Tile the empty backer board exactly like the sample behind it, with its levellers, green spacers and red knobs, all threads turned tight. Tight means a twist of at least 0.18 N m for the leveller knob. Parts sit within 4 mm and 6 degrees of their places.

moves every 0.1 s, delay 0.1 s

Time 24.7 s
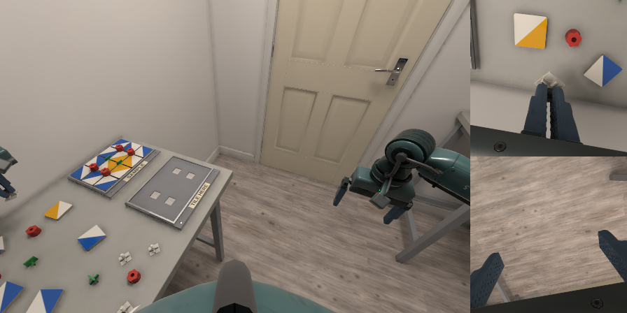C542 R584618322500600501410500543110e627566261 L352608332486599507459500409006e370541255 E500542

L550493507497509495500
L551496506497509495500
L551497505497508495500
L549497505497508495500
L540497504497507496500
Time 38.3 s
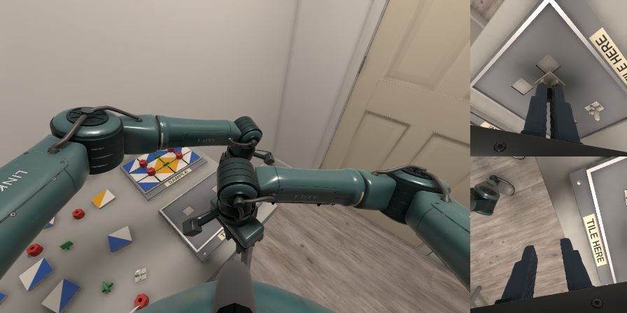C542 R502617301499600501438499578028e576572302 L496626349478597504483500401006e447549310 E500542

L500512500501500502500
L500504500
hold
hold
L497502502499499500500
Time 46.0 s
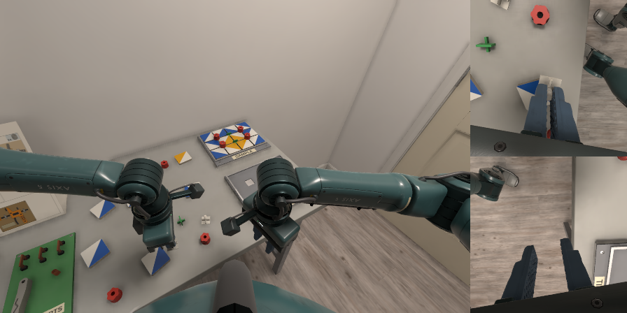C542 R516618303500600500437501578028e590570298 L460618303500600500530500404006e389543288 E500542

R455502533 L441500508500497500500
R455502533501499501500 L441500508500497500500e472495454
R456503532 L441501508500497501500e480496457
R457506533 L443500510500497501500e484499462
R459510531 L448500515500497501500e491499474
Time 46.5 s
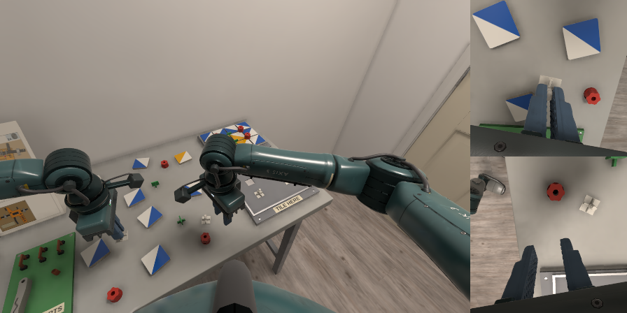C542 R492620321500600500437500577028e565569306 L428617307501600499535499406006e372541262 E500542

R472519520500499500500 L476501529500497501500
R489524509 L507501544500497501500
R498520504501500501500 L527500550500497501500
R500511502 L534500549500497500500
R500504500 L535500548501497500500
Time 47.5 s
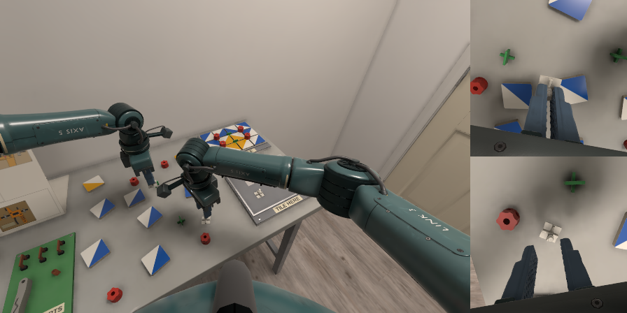C542 R479630330500600500436500577028e550570305 L441618355500600499547499411006e402543298 E500542

L528500538
L519501526501499500500
L509501513
L503500504
hold
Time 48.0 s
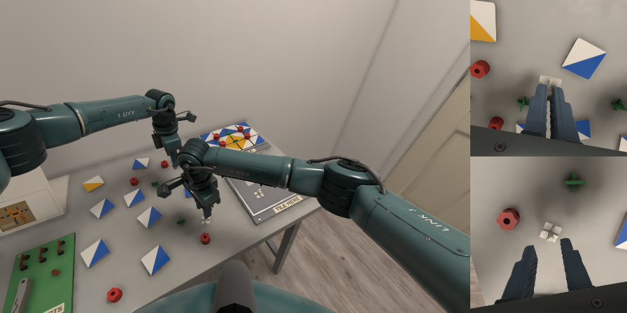C542 R479630330500600500436500577028e550570305 L451618370500600499549500413006e418546306 E500542

hold
R500502501499515500500
R500504502499530500500
R500506502500538500500
R499508502500539500500
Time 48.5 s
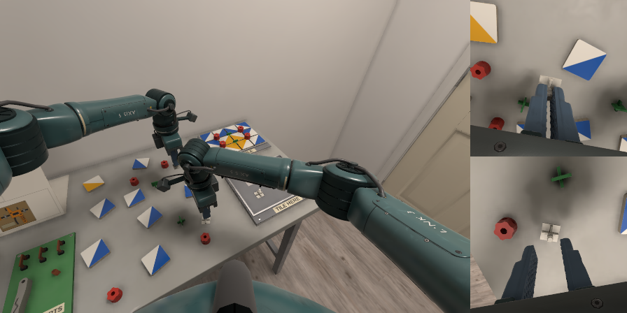C542 R480631331500600500462500592028e549571304 L451618370500600500549500413006e418546306 E500542

R499516501500527500500
R500522500500511500500
R500518500500503500500
R500510500
R500504500
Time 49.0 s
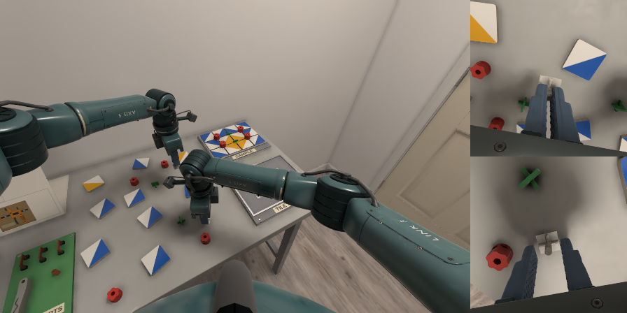C542 R479640331500600500494500600028e548576302 L451618370500600500549500413006e418546306 E500542

hold
hold
R500500500500500500472
hold
hold
hold
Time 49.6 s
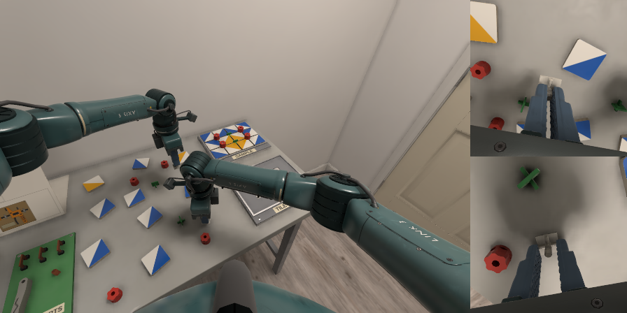C542 R479640331500600500494500600015e548576301 L451618370500600500549500413006e418546306 E500542

hold
R500497500e501503499 L498500499500499500500
R500482500 L492500493500496500500
R500465500 L485499486500493500500
R500453500501495500500 L485498485500493499500
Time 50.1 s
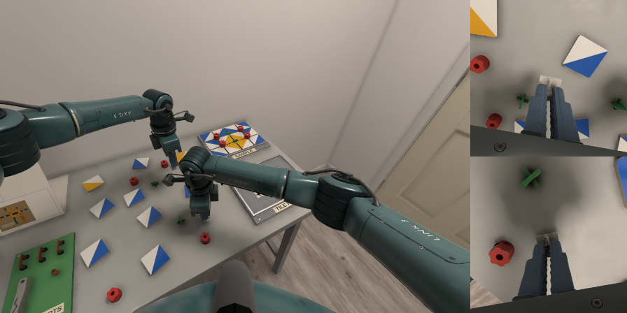C542 R479635331500600500494500600006e548576302 L449617368500600500552500415006e415545305 E500542

R500452499500489500500 L489499489500496499500
R501467500500477500500 L494500494500498500500
R501486500500467500500
R501495500500469500500
R500499501500478500500
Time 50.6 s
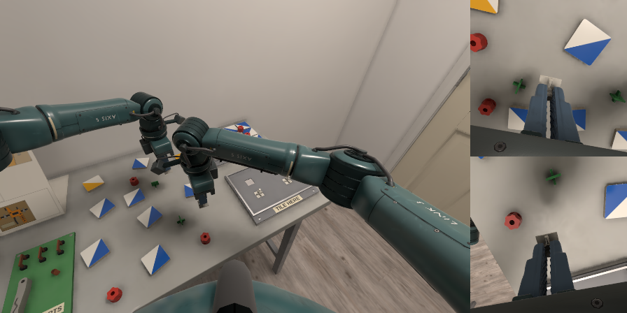C542 R479617331499600500456500590006e550566306 L445617363501600500557500418006e408544301 E500542

R500500500500488500500
R500500500
hold
hold
B504498498
B513492494
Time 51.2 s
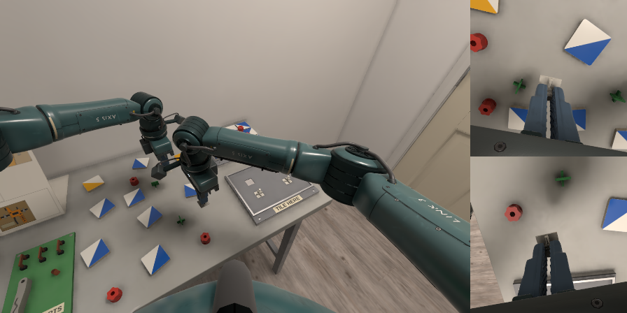C542 R480617331499600500443500582006e551565307 L445617364501600500557500418006e408544302 E500542

B525484490
B536477485
B544472481
B547470480
B546471481
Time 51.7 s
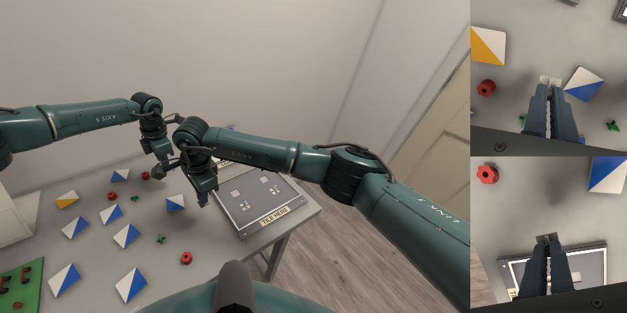C542 R480617331500600500443500582006e551565307 L445617364501600500557500418006e408544301 E500542

B539475483
B530481487
B519489492
hold
hold
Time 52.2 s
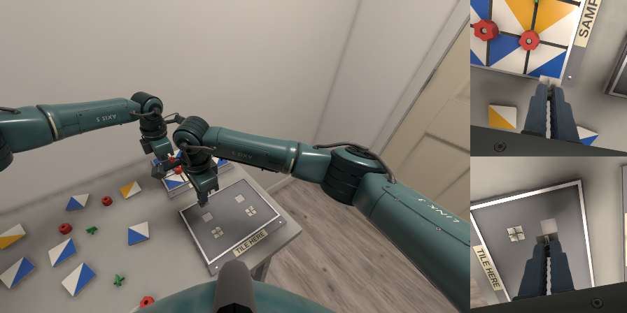C543 R479617331499600500443500582006e550565306 L445617363500600499557499418006e407544301 E500542

hold
hold
hold
hold
hold
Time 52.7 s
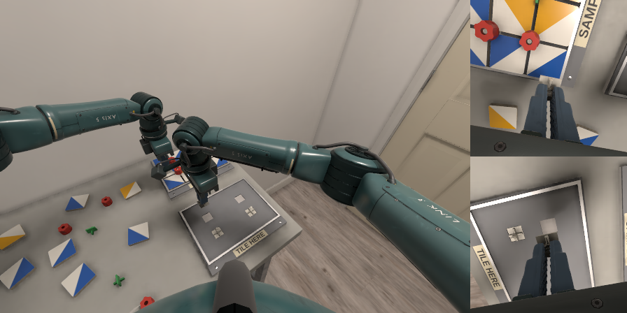C542 R480617331499600500443500582006e551565307 L445617363500600500557500418006e408544301 E500542

R502518501500501500500
R504534502500503500500
R503534501500503500500
R501524500500502500500
R499515499500501500500
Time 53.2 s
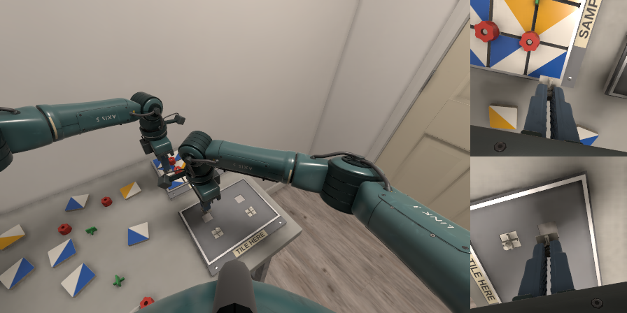C542 R481628332500600500446500584006e551569305 L445617363500600500557500418006e408544301 E500542

R499507500
R500503500
hold
hold
hold
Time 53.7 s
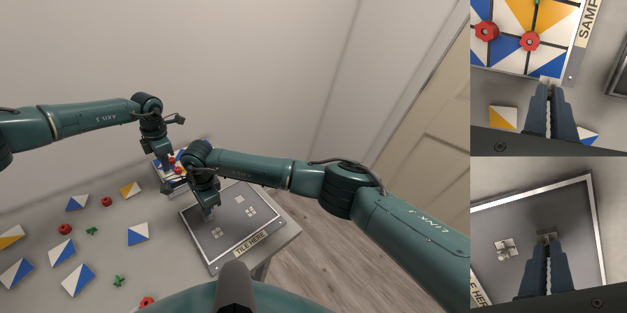C542 R481632332500600500446500584006e550571304 L445617364500600500557500418006e408544301 E500542

R500506501500498500500
R500511501500495500500
R500511500
R500507500
R500505500
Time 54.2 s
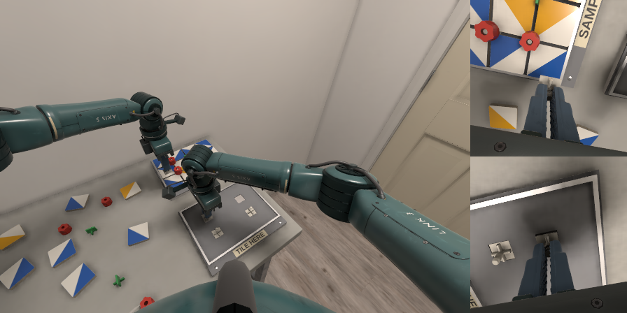C542 R481636332500600500443500582006e550572304 L445617364500600500557500418006e408544301 E500542

R500503500
R500502500
hold
hold
R500501500500500500522
hold
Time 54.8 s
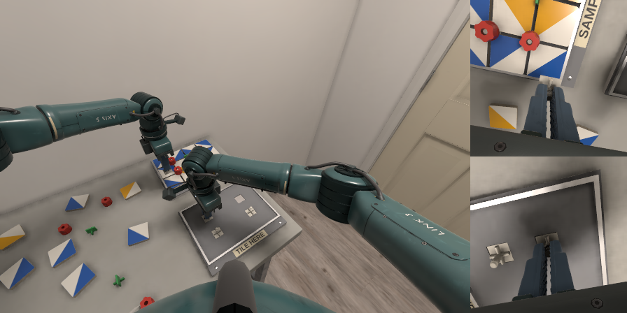C542 R481637332500600500443500582006e549573304 L445617364500600500557500418006e408544301 E500542

hold
R500497500
R501479500
R503460499
R514455495500499500500
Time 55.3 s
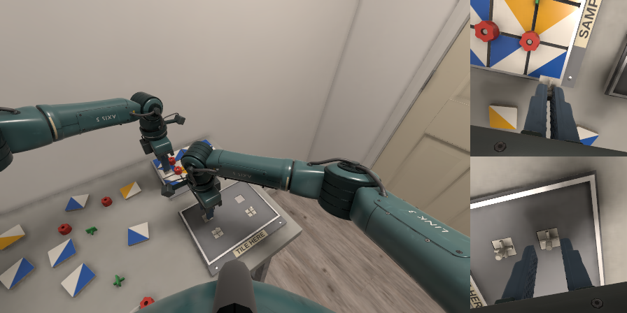C542 R481631332500600500443500582028e550571304 L445617364501600500557500418006e408544301 E500542

R528459490500498500500 L503500499
R543475486500497500500e546497500 L519501495
R554492482499496499500 L538502491
R559501483499496499500 L550502488
R561501489500496500500 L555502487
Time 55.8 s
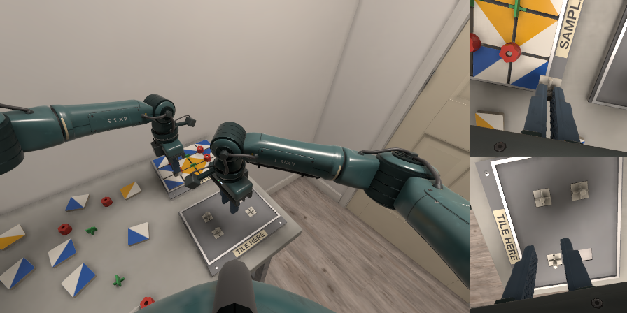C542 R502617325500600500438500579028e571566306 L456618361500600500557500418006e411544303 E500542

R559501503499496500500 L556502486
R556501518499496499500 L555502486500501500500
R554501527500496499500 L555503487
R554501530500496500500 L555504487
R553500531500496500500 L554507486
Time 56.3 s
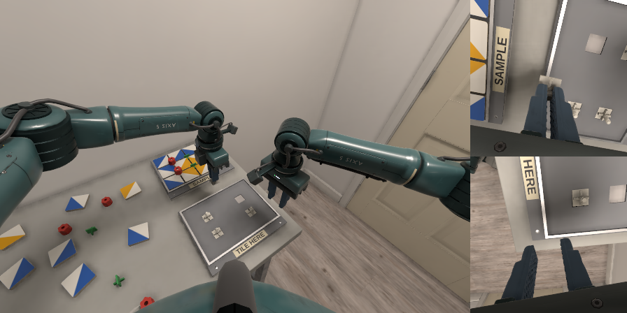C542 R533617332500600500433500574028e597563297 L487619354500600500557500418006e428546309 E500542

R553500531500496500500 L549513487
R552500531500496500500 L531521492
R552500530500496499500 L511526497
R552500531500496499500 L502520500
R552500531500496500500 L500510500
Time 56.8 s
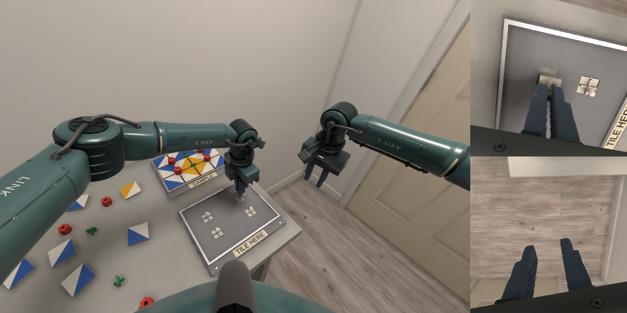C542 R563617349500600500427500568028e608559290 L505629349500600499557500418006e445552310 E500542

R553499531501496500500 L500504500
R551500529501496499500
R541500524501496499500
R528500518501497500500
R514500509
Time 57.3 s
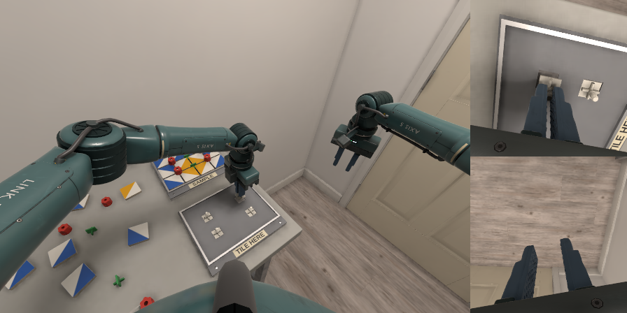C542 R589617364500600500422500563028e608556291 L505631349500600500557500418006e446554309 E500542

hold
R500500500500500499500
hold
hold
L500506501501497500500
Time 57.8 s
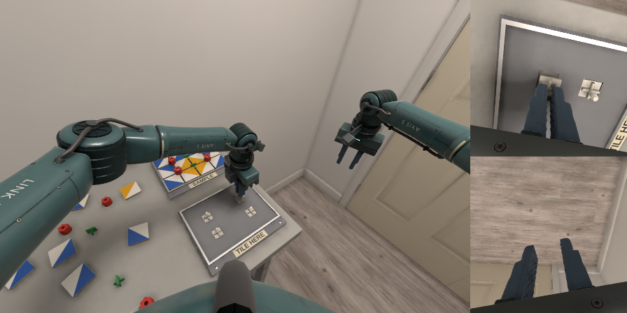C542 R591617365500600500422500563028e607556292 L505631349500600500557500418006e446554309 E500542

L499512501501494500500
L499511501
L500507501
L501505500
L500503499
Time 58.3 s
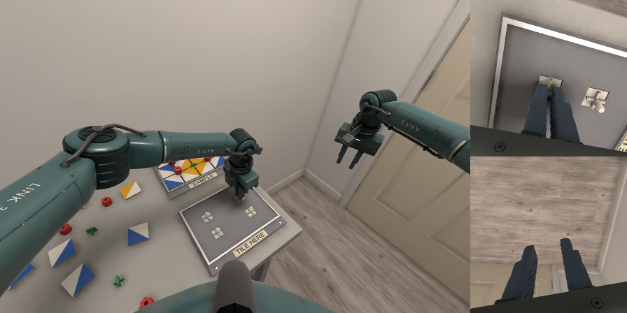C542 R591617366500600500422500563028e607556293 L504635350500600501561501421006e447556309 E500542

L500503499
L500503500
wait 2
L501500500
L501496500
L501494500
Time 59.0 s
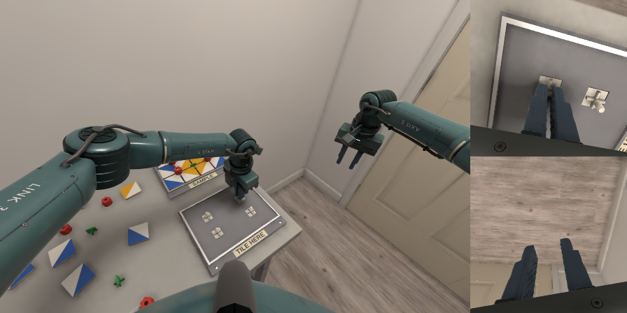C542 R591617365500600500422500563028e607556292 L504635350500600501561501421006e446556309 E500542

L499495500
L499497500
L500498500
hold
hold
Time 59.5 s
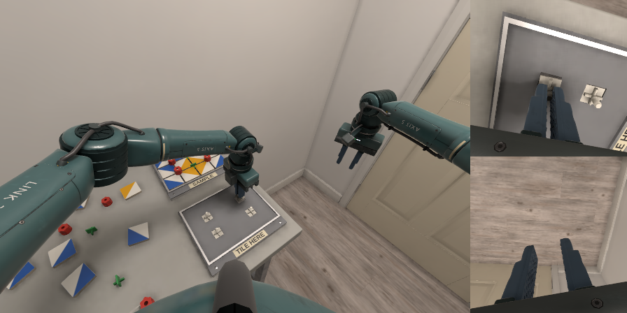C542 R591617365500600500422500563028e607556292 L504633350500600501561500421006e446555309 E500542

hold
L500503501499502500500
L500505501499503500500
L500505500500502500500
L500504500500501500500
hold
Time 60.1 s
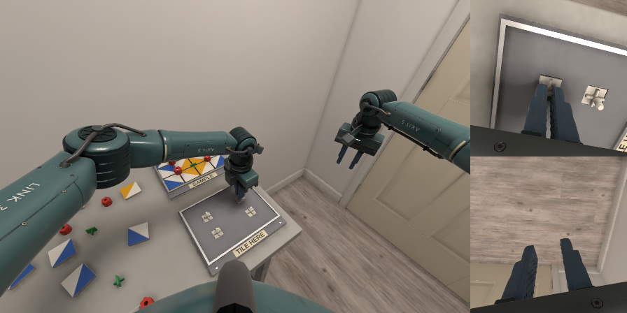C542 R591617365500600500422500563028e607556292 L504635350500600500559500419006e447556309 E500542

L500501500
hold
L500500499
L501500500
hold
L500500501
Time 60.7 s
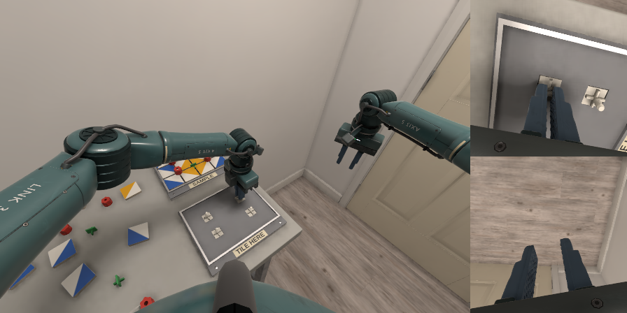C542 R591617365500600500422500563028e607556292 L504635350500600500558500419006e447556309 E500542

hold
L500501501
hold
L501502500
hold
hold
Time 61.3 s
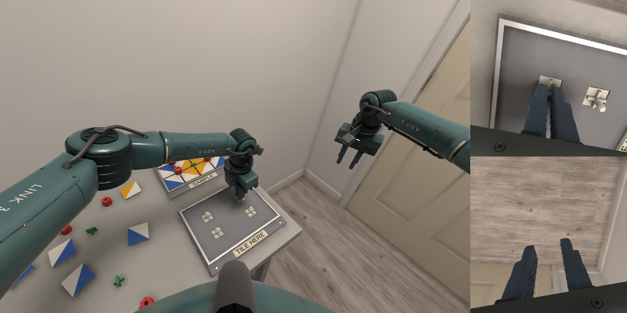C542 R591617365500600500422500563028e607556292 L504636350500600499558500419006e447557309 E500542

hold
R500500501 L500501500500500500522
hold
hold
L500497500
L500480500
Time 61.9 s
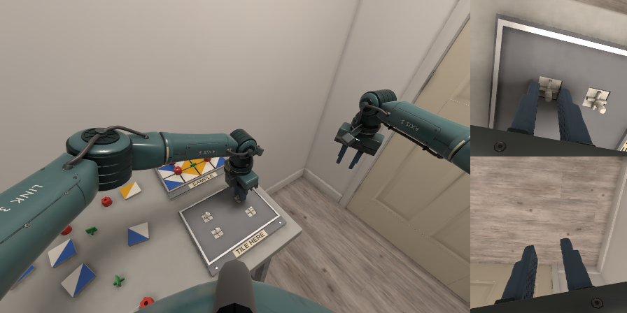C542 R591617366500600500422500563028e607556293 L504636350500600499558500419027e447557309 E500542

L498463500
L487458498500498500500
L473463494500497500500e465472501
R499500500 L459477491500495500500
L450493488499494500500
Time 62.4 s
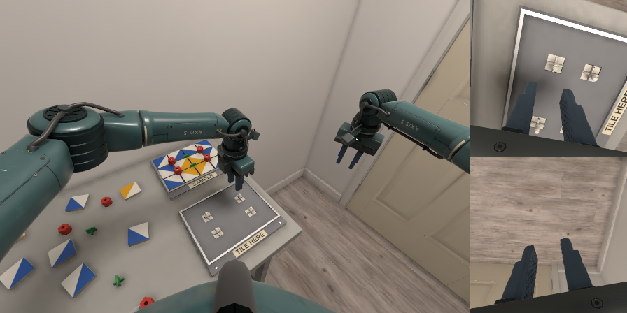C542 R591617366500600500422500563028e607556293 L498619349500600500560500420028e437546310 E500542

L446500487499493500500
L445501487500493500500
L446501487500493500500
L446500487499493501500
L445500487499493501500
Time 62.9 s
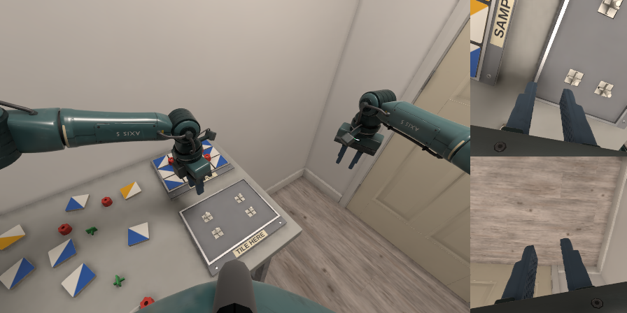C542 R591617366500600500422500563028e607556293 L470617341501600500570500429028e409542302 E500542

L446501487500494500500
L446501487500494500500
L447500487499493501500e466496469
L447500487499493501500e469496467
L446500487500493500500e470498464
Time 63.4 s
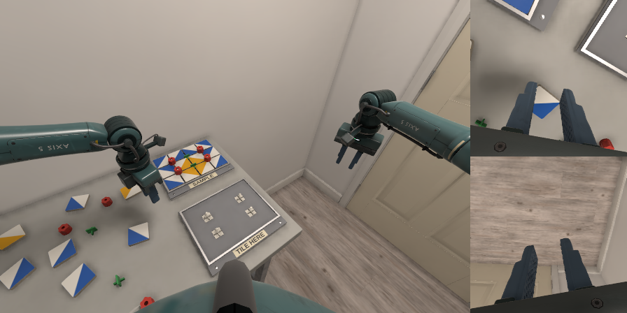C542 R591617366500600500422500563028e607556293 L439617334500600500579500438028e387541285 E500542

L445500487500493500500e473500463
R500500500 L448500488500494501500e478501465
L457500490499495501500e484501472
L470500493499496500500e490500481
L484500496e495500490
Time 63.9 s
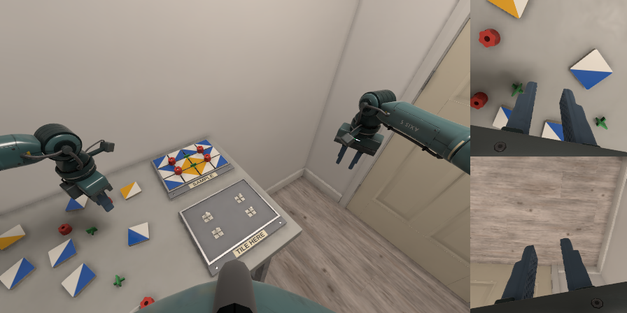C542 R591617366500600500422500563028e607556293 L410617326500600500586499449028e373540264 E500542

Le498500497
hold
hold
hold
hold
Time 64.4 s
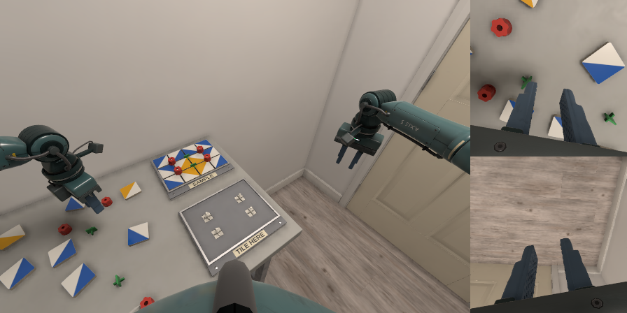C542 R591617366500600500422500563028e607556293 L407617326500600499586499450028e373540263 E500542

B499502503
B499505508
B499509514
B500513519
B499517524
B498520529
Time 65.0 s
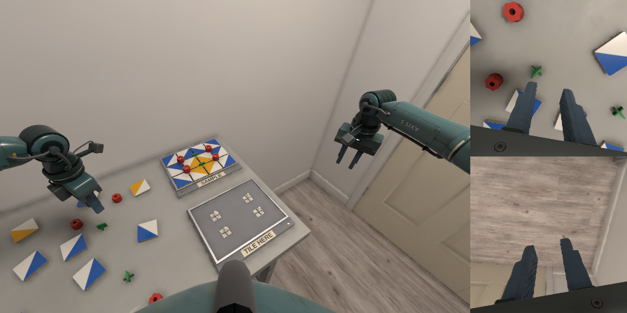C542 R591617366500600500422500563028e607556293 L407617326500600499586499450028e373540263 E500542

B498523534
B498526539
B498528543
B497530546
B497532549
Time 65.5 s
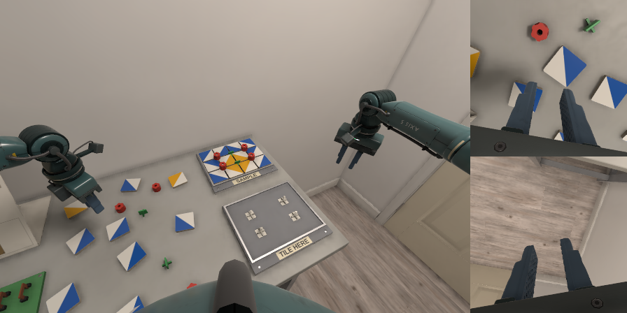C542 R591617366500600500422500563028e607556293 L407617325500600499586499450028e373540263 E500542

B496534552
B496536554
B496537556
B496537556
B496538557
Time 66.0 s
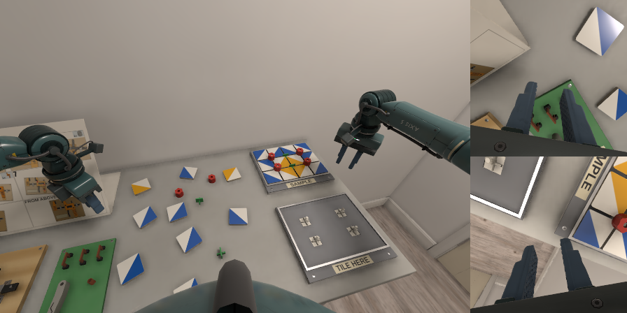C542 R591617366500600500422500563028e607556293 L407617326500600499586499450028e373540263 E500542

B496537556
B497536556
B497536555
B496535552
B496534551
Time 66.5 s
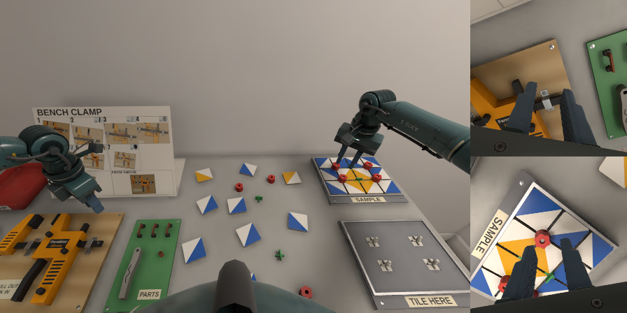C542 R591617366500600500422500563028e607556293 L407617326501600499586499450028e373540263 E500542

B497532548
B498529544
B498527541
B498524537
B498522533
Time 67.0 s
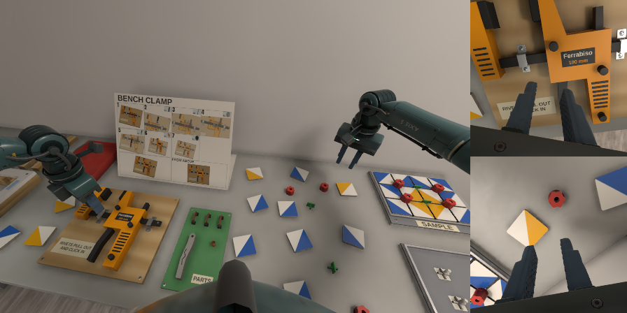C542 R591617366500600500422500563028e607556293 L407617325501600499586499450028e373540263 E500542

B498518527
B499515522
B499511517
B500507512
B500504506
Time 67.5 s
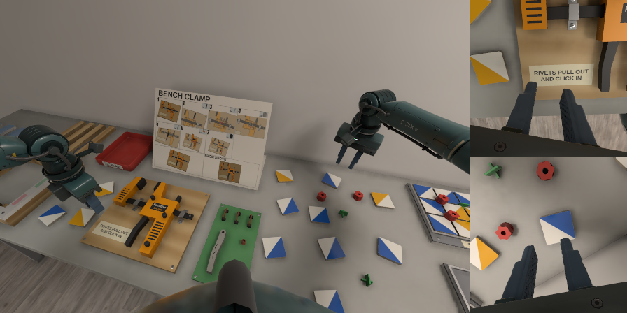C542 R591617366500600500422500563028e607556293 L407617326501600499586499450028e373540263 E500542

hold
hold
hold
hold
hold
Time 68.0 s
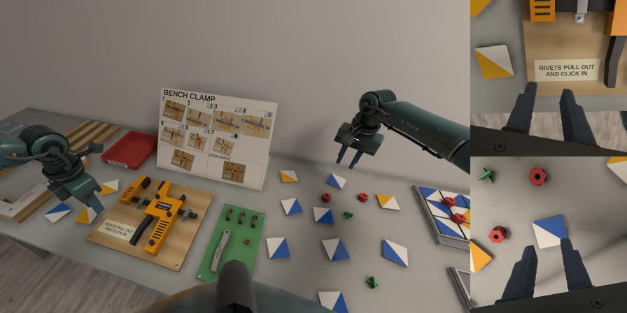C542 R591617366500600500422500563028e607556293 L407617326500600499586499450028e373540263 E500542

R505514506500500500538 L482501504500500500538
R510530511 L463502509
R507541510 L453504512
R504543506 L449504512
R502538502 L447503512
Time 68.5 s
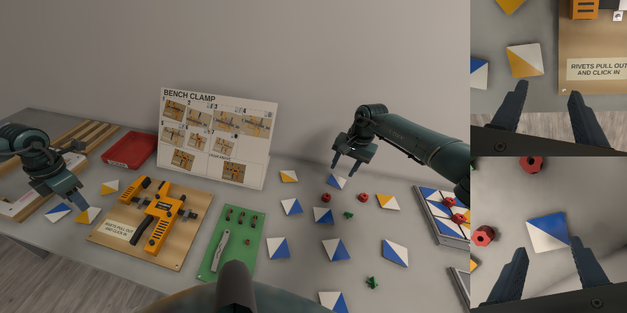C542 R594631369500600500422500563053e601560296 L391618330501600499586499450051e372541261 E500542

R501528500 L448504513501499501500
R500518500 L448508513
R500509501 L452513511
L467528508e509509519
R500501500 L484542504
